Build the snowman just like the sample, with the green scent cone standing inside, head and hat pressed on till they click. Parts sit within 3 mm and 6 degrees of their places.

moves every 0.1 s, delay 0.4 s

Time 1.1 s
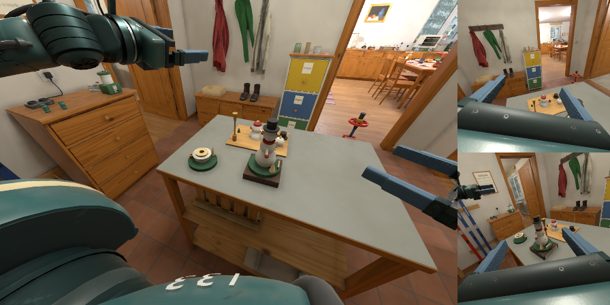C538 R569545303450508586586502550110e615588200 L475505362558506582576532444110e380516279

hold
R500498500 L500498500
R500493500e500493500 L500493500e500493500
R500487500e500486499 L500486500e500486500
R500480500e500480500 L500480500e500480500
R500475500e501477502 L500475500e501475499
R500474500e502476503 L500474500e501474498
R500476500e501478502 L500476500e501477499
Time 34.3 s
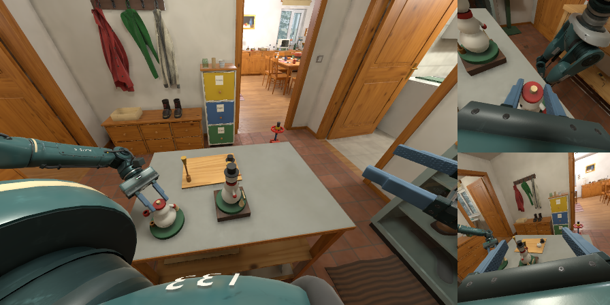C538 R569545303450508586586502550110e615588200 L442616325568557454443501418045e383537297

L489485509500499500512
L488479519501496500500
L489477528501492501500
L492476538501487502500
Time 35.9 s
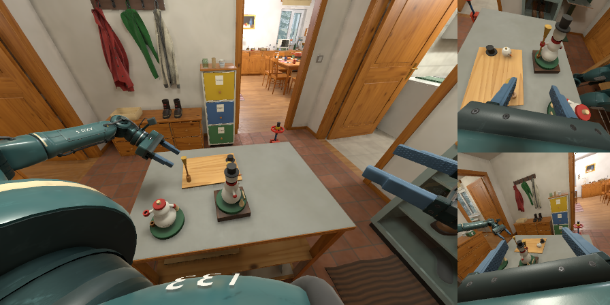C538 R569545303450508586586502550110e615588200 L448599368576564500499500400067e385549298

L538520522499481505500
L537524519499481505500
L536527516498482505500
L534531512497482505500
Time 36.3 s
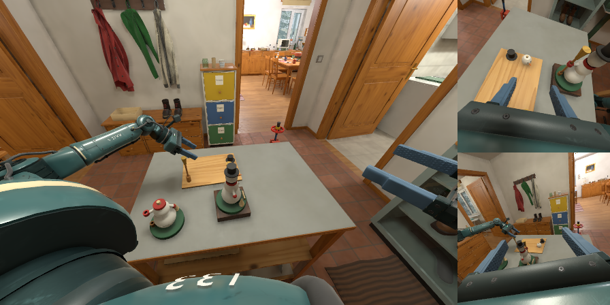C538 R569545303450508586586502550110e615588200 L465603383570568519527499404067e393564305

L534534509497481506500
L533536507497481506500
L532535506496483505500
L525528504497486504500
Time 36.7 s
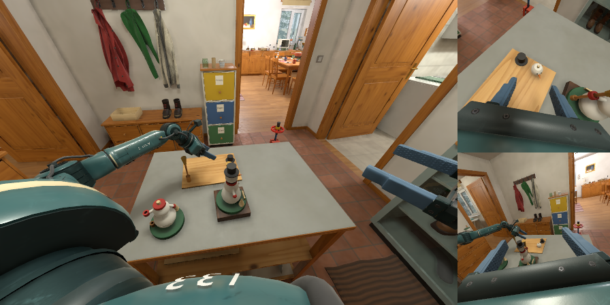C538 R569545303450508586586502550110e615588200 L480612392558573535552499415067e404572312

L518521502498490503500
L509511501499494502500
hold
L500500500500500500500
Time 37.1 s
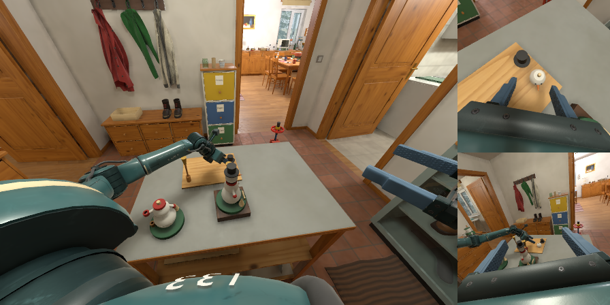C538 R569545303450508586586502550110e615588200 L494627396542579544573499431067e419581317

hold
hold
L503508503
L506515506
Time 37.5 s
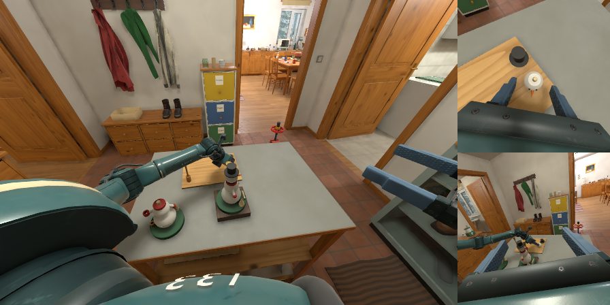C538 R569545303450508586586502550110e615588200 L499632396535582546579500439067e426584319

L507518507
L506517508
L505516507
L504514505
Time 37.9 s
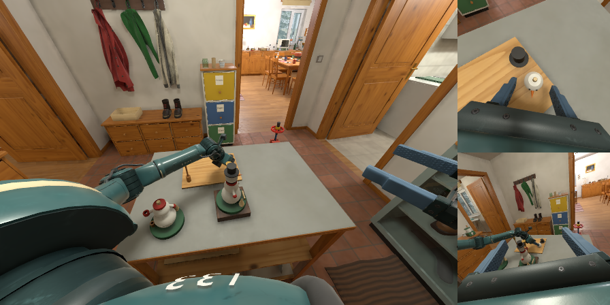C538 R569545303450508586586502550110e615588200 L500633397536581546579499439067e427584319

L502509503
hold
hold
L500500500500500500460
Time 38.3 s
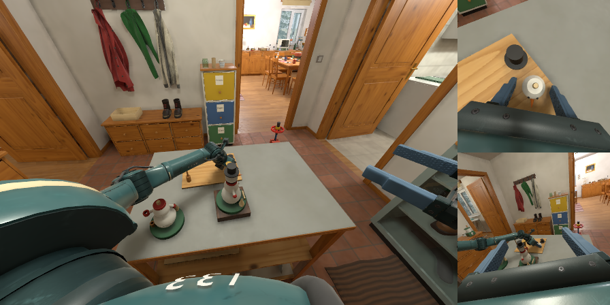C538 R569545303450508586586502550110e615588200 L502641400536582545579499439067e433586319

L500500500500500500460
L500500500500500500460
L500500500500500500460
L499500500500500500460
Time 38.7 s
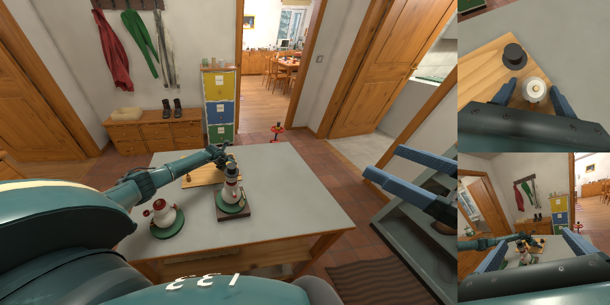C538 R569545303450508586586502550110e615588200 L503643401536581546579499439067e434587320

L500500500500500500490
L500500500500500500490
L500500500500500500490
hold
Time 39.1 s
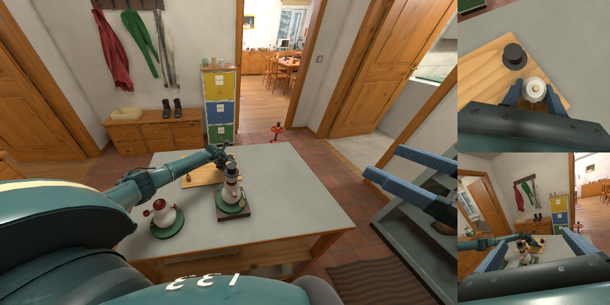C538 R569545303450508586586502550110e615588200 L503643401536581546579499439045e434587320

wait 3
L500489499
L498476497500502500500
L491464492500507500500
L484460486499513500500
L480461481499517500500
